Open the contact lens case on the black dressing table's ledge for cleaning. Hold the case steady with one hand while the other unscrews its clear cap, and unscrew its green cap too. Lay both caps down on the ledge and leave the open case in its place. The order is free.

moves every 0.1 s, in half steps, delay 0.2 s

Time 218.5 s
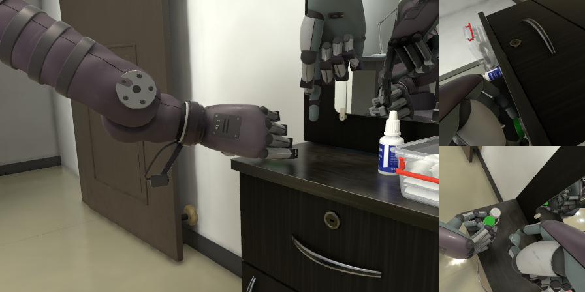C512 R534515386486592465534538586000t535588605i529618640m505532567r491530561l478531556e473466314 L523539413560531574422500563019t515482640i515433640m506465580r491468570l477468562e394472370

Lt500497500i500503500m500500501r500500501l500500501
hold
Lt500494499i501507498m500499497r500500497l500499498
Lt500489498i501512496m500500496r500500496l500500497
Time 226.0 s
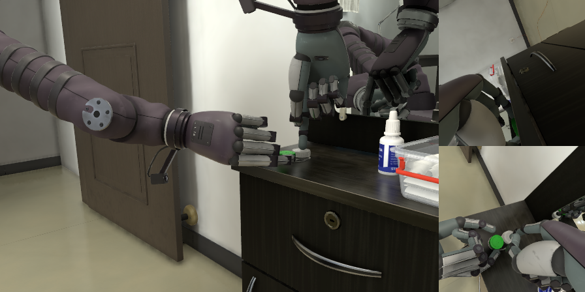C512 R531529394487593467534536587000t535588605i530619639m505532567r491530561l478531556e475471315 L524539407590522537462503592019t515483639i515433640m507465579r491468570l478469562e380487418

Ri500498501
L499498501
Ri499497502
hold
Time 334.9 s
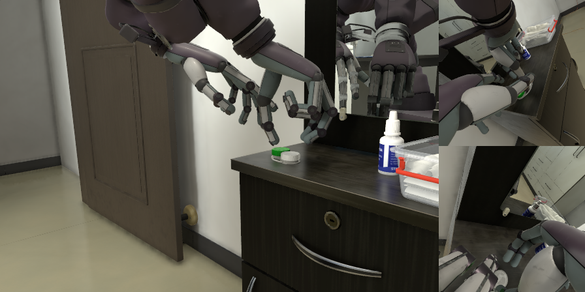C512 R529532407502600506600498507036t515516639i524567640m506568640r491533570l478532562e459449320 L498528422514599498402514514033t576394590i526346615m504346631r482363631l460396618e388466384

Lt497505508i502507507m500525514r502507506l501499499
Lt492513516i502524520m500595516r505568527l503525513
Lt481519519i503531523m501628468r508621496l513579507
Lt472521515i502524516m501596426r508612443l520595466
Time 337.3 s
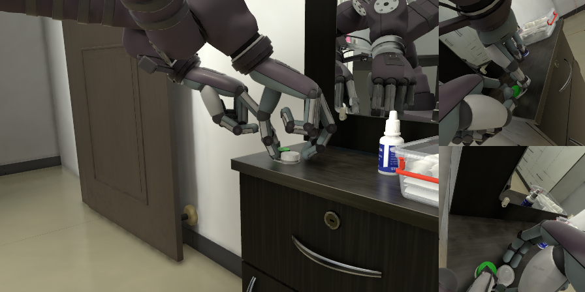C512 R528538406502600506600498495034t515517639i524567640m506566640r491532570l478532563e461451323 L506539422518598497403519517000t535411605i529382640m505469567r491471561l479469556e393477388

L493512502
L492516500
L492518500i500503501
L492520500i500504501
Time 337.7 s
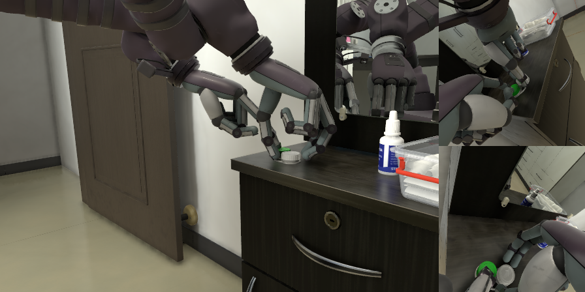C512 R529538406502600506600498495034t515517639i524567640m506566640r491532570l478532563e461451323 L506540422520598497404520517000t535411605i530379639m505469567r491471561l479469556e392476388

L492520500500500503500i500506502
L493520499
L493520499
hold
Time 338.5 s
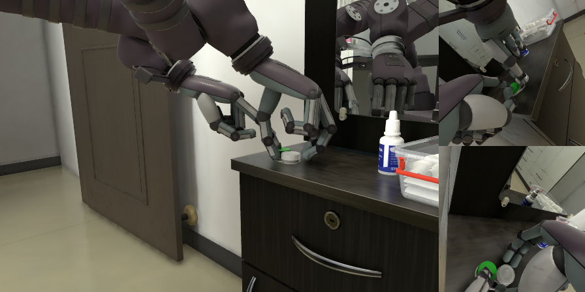C512 R529538406502600506600498495034t515517639i524567640m506566640r491532570l478532563e461451323 L505542422522597496404523517000t535411605i530376637m505469567r491471561l479469556e391475389

Li499513505
Li499514505
Li499515506
hold
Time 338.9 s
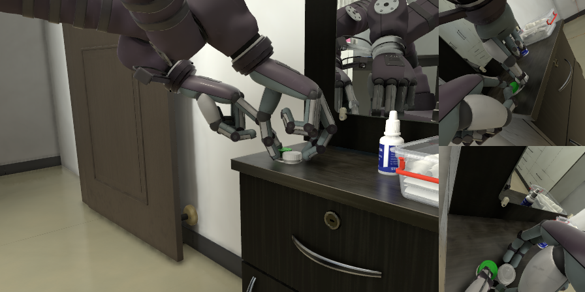C512 R529538406502600506600498495034t515517639i524567640m506566640r491532570l478532563e461451323 L505542422522597496404523517000t535411605i530375637m505469567r491471561l479469556e391475389

R501498499 L493518499i499516506
R503498497t500505500i500496500m500496500 L493520499i498518506
L492522500i498519506
Ri500496500m500496500 L490526499i498520507
Rt500499500i500496500m500496500 L489530501
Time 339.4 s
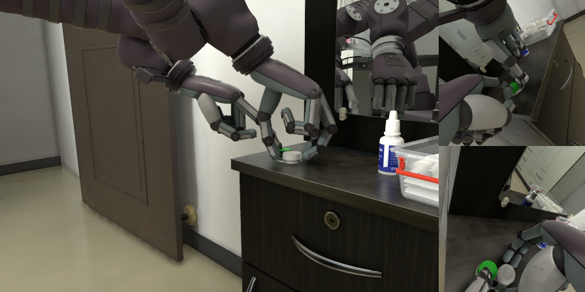C512 R529538406502600506600498495033t515518639i524566640m506566640r491532570l478532563e461451323 L505541422523597496404523516000t535411605i530376638m505469567r491471561l479469556e391475389

Ri500496500m500496500 L489532501i498520507
Ri500496500m500499500 L489534501i498523507
Rt500501500i499500500 L489536501
Rt500510498i499497498m500496498r500500498l500500498 L487538499i497525508
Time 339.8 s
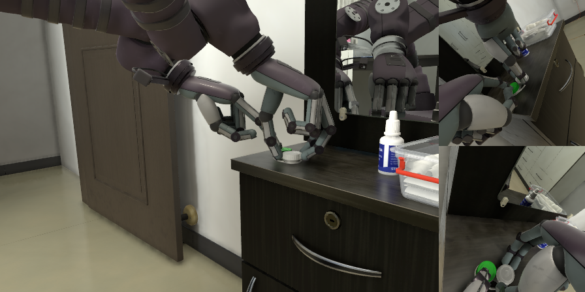C512 R529538406502600506600498495026t515520639i524561640m506561640r491532570l478532563e461451323 L505542422524597496404524516000t535411605i530376638m505469567r491471561l479469556e391474390

Rt501519496i499492497m500492497r500500496l500500497 L487540499i497526508
Rt502523494i499489496m500489495 L487540499i497527508
Rr500500496l500501497 L487540499i497528508
Rt501522494i498488496m500488495r500501496l500501497 L487540499i497529508
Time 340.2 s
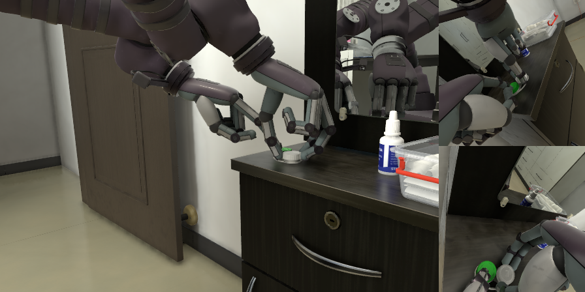C512 R529538406502600506600498495023t515522639i524560640m506560640r491532567l478532561e461451323 L505542422526597495405526516000t535411605i530376637m505469567r491471561l479469556e391474390

Rl500501497 L487540499i497530508
Rm499489496r500501497l500501497 Li496531508
Rr500501497l500501497 Li496532508
hold
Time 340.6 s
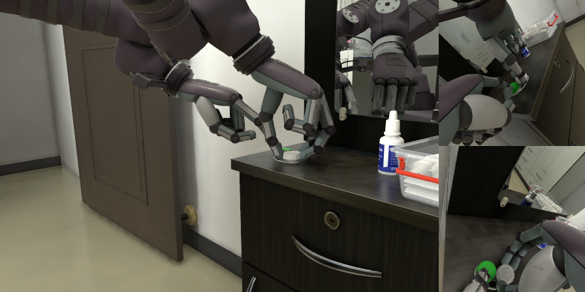C512 R529538406502600506600498495022t516522639i524559640m507559640r491533563l478533557e461452323 L506542422526596495405527516000t535411605i530377638m505469567r491471561l479469556e390474391

Rr500501497l500501497 Li496533508
Li496533508
Li496534508
R500500500r500502499l499501499 Li496535508
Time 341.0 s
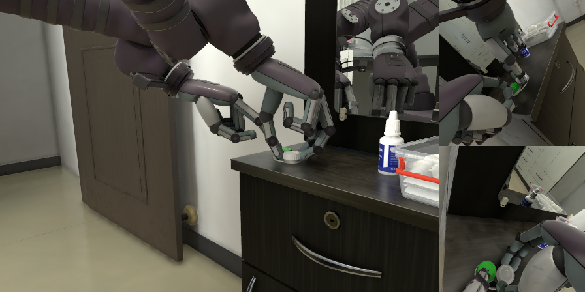C512 R529538406502600506600498495022t515522639i524559640m506559640r491534560l478534554e461452323 L506542422527596495405527516000t535411605i530377638m505469567r491471561l479469556e390474391

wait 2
Rt501512498i499495498m500495498
Rt500501500i500501500m500499500r500499500l501499500
Rt500498500i500502500m500502500
R500500500t500497500i500503500m500503500
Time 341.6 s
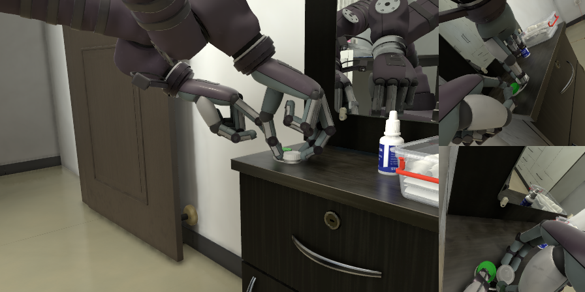C512 R529538406502600506600498495024t515521639i524560640m506560640r491536558l477535552e461452323 L506542422527596495405527516000t535411605i530378638m505469567r491471561l479469556e391474391

hold
L486542501
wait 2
R499498501500502500500 L487542499
R499500501500508500500
R499500501500510500500
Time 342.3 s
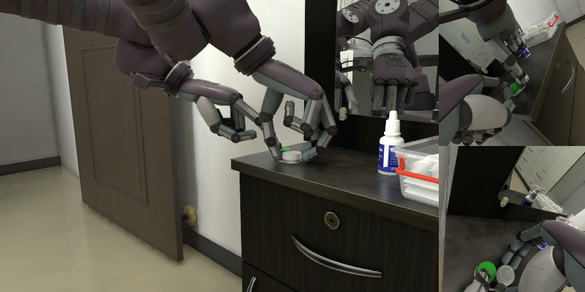C512 R529538406502600506600498495029t515518639i524562640m506562640r491536558l478534552e462452323 L506542422527596495405527516000t535411605i530378638m505469567r491471561l479469556e390474391

Rt500501500i500501500m500501500r500499501l500500501 Li496534508
R497500500
hold
hold
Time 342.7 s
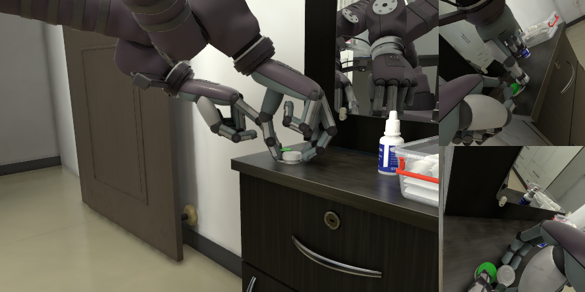C512 R529538406502600506600498491030t515518639i524563640m506562640r491535558l478534552e462452324 L506542422527596495405527516000t535411605i530378638m505469567r491471561l479469556e391474391

hold
Ri500496500m501495500r500498511l500497510
Rt501500500
Ri500496500
Ri500496500m500501499r500500503l500500502
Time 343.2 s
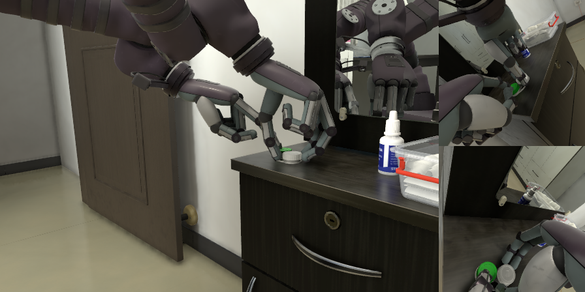C512 R529538406502600506600498491028t515518639i524561640m506561641r491533564l478532558e462452324 L506542422527596495405527516000t535411605i530378638m505469567r491471561l479469556e391474391

Rt500501500i499495500 Li496533508
Rt501509499i499497499m500495498r500500499l500500499
Rt502522495i498491496m499488496r500500496l500500497
Rt503535490i497485493m499483493
Rt505538487i497483492m499482492r500500496l500501497
Rt507537487i497482492m499482492r500501496l500501497
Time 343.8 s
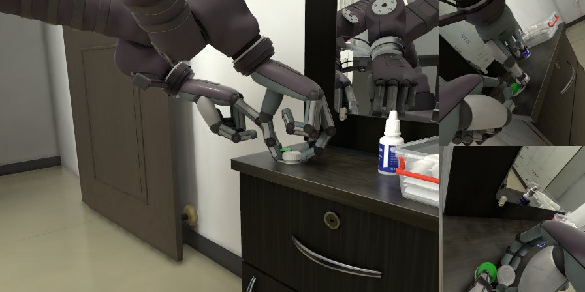C512 R529538406502600506600498491024t513520639i524558640m506559640r491533567l478532561e462452324 L506542422527596495405527516000t535411605i530378638m505469567r491471561l479469556e391474391

Rt507537487m499481492l500501497
Rr500501497l500501497
Rt508537487i495482492r500501497l500501497
hold
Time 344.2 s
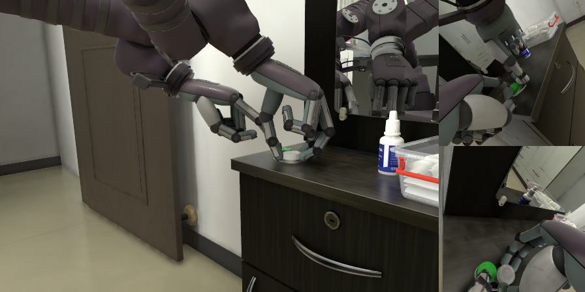C512 R529538406502600506600499491021t512522639i525558640m505558640r491533563l478533558e462452324 L506542422527596495405528516000t535411605i530378638m505469567r491471561l479469556e391474391

Rr500501497l500501497
hold
Rr500501498l500501498 Li497533508
hold
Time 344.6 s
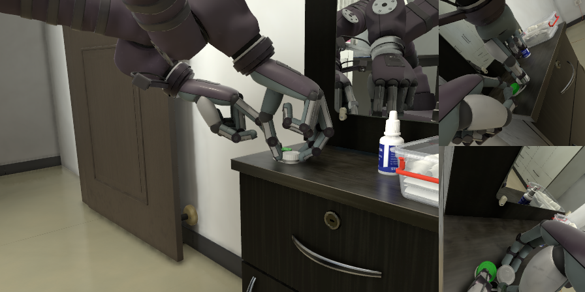C512 R529538406502600506600499491022t513521639i523558640m505557640r491534560l478534554e462452324 L506542422527596495405527516000t535411605i529378638m505469567r491471561l479469556e391474391

hold
Rm501484492r500501499l499501499
L486542498
hold
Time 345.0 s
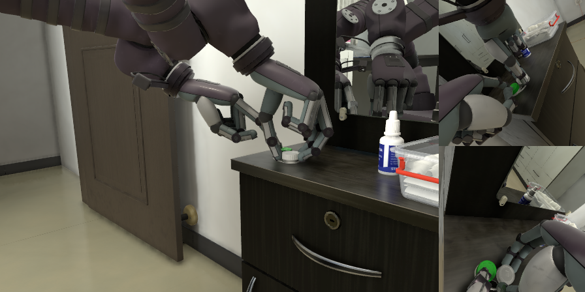C512 R529538406502600506600499491021t514521639i523558640m505557640r491535558l478535552e462452324 L506542422527596495405527516000t535411605i529378638m505469567r491471561l479469556e391474391

Li498533508
hold
hold
hold
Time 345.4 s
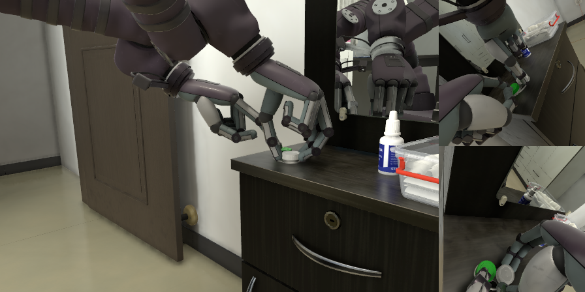C512 R529538406502600506600499491022t514521639i523558640m506557640r491536557l477536552e462452324 L506542422527596495405527516000t535411605i530378638m505469567r491471561l479469556e391474391

hold
hold
hold
Li498533508
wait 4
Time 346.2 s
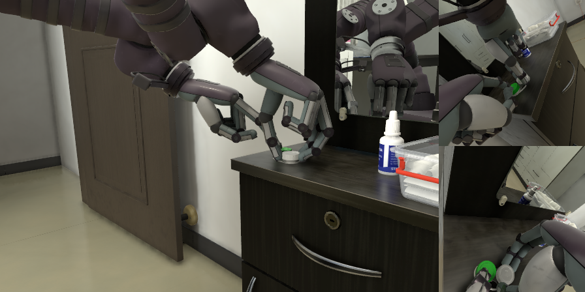C512 R529538406502600506600499491022t514521639i523558640m506557640r491536557l477536552e462452324 L506542422527596495405527516000t535411605i530378638m505469567r491471561l479469556e391474391

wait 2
Li498532509
hold
Li498533509
hold
R500498500501496499500 Li497534508
R499498501501490499500 Li497535508
R499498501501486499500e503500484 L487542496
R499498501500482500500
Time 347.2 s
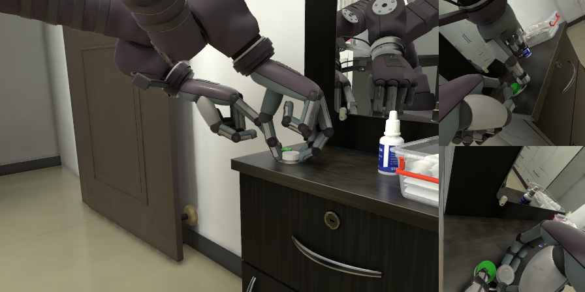C512 R529538406502600506600498492022t514521640i523558640m506557640r491536557l477536552e462452324 L506542422527596495405528515000t535411605i531378639m505469567r491471561l479469556e390474391

R499498501500482500500 L487542496
R497498500500482500500 Li497535508
R497498500501486499500t503534489i498484494m499485493 L487542496i496535507
hold
